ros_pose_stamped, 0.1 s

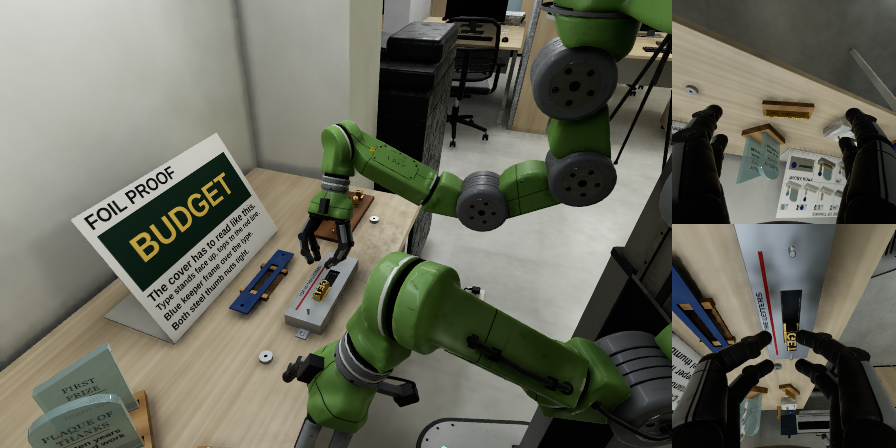R 487 -190 913, 15 44 -89, -94 35 1, 25, tips 18 -20 147, 18 20 146, -18 20 147, -18 -20 147. L 480 228 986, 47 3 -88, -7 100 0, 126, tips 18 74 147, 18 -74 147, -18 -74 147, -18 74 147. Base. Camera 415 487 1478, 5 -82 -57, -100 -6 -1
right_pose: {position: {x: 0.4870, y: -0.1901, z: 0.9125}, orientation: {x: -0.552, y: 0.799, z: 0.142, w: 0.193}}
right_gripper: {position: 0.0245}
right_thumb: {thumb_x: 0.0182, thumb_y: -0.0201, thumb_z: 0.1470}
right_index: {index_x: 0.0184, index_y: 0.0205, index_z: 0.1463}
right_middle: {middle_x: -0.0184, middle_y: 0.0204, middle_z: 0.1467}
right_ring: {ring_x: -0.0184, ring_y: -0.0201, ring_z: 0.1466}
left_pose: {position: {x: 0.4805, y: 0.2276, z: 0.9858}, orientation: {x: -0.034, y: 0.970, z: 0.009, w: 0.242}}
left_gripper: {position: 0.1261}
left_thumb: {thumb_x: 0.0184, thumb_y: 0.0740, thumb_z: 0.1466}
left_index: {index_x: 0.0184, index_y: -0.0740, index_z: 0.1466}
left_middle: {middle_x: -0.0184, middle_y: -0.0740, middle_z: 0.1466}
left_ring: {ring_x: -0.0184, ring_y: 0.0740, ring_z: 0.1466}
base: {forward: 0.0000, left: 0.0000, turn_left: 0.000}

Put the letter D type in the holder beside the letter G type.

right_pose: {position: {x: 0.4822, y: -0.2467, z: 0.9149}, orientation: {x: -0.549, y: 0.800, z: 0.139, w: 0.197}}
right_thumb: {thumb_x: 0.0181, thumb_y: -0.0205, thumb_z: 0.1470}
right_index: {index_x: 0.0184, index_y: 0.0201, index_z: 0.1462}
right_middle: {middle_x: -0.0184, middle_y: 0.0205, middle_z: 0.1467}
right_ring: {ring_x: -0.0184, ring_y: -0.0202, ring_z: 0.1466}
left_pose: {position: {x: 0.4806, y: 0.2272, z: 0.9859}, orientation: {x: -0.034, y: 0.970, z: 0.010, w: 0.242}}
left_middle: {middle_x: -0.0184, middle_y: -0.0741, middle_z: 0.1465}
left_ring: {ring_x: -0.0184, ring_y: 0.0741, ring_z: 0.1465}
base: {forward: 0.0000, left: 0.0001, turn_left: 0.000}
